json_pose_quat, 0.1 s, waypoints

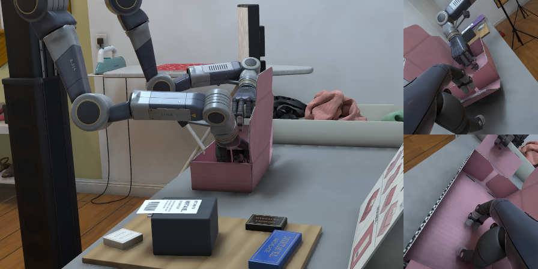R 483 -33 777, 1 0 -100, -2 100 0, 38, tips 16 20 124, 24 73 125, 6 73 125, -10 41 66, -22 40 59. L 431 243 848, 5 -34 -94, -15 93 -35, 48, tips 15 -15 124, 24 -78 125, 6 -78 125, -10 -41 66, -22 -39 59. Base. Camera 954 -1437 1225, -35 91 -22, 94 35 -4
{"right": {"position": [0.483, -0.033, 0.777], "rotation": [0.003, -0.012, 1.000, 0.002], "gripper": 0.038, "thumb": [0.016, 0.020, 0.124], "index": [0.024, 0.073, 0.125], "middle": [0.006, 0.073, 0.125], "ring": [-0.010, 0.041, 0.066], "little": [-0.022, 0.040, 0.059]}, "left": {"position": [0.431, 0.243, 0.848], "rotation": [0.013, -0.078, 0.981, -0.176], "gripper": 0.048, "thumb": [0.015, -0.015, 0.124], "index": [0.024, -0.078, 0.125], "middle": [0.006, -0.078, 0.125], "ring": [-0.010, -0.041, 0.066], "little": [-0.022, -0.039, 0.059]}, "base": [0.000, 0.000, 0.000]}

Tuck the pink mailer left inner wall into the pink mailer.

{"right": {"position": [0.481, -0.034, 0.766], "rotation": [-0.001, -0.009, 1.000, 0.007], "gripper": 0.037, "index": [0.024, 0.072, 0.125], "middle": [0.006, 0.072, 0.125], "ring": [-0.010, 0.040, 0.065], "little": [-0.021, 0.040, 0.059]}, "left": {"position": [0.433, 0.224, 0.852], "rotation": [0.016, -0.077, 0.975, -0.209], "gripper": 0.049, "index": [0.024, -0.079, 0.125], "middle": [0.006, -0.079, 0.126], "little": [-0.021, -0.040, 0.059]}, "base": [0.000, 0.000, -0.001]}
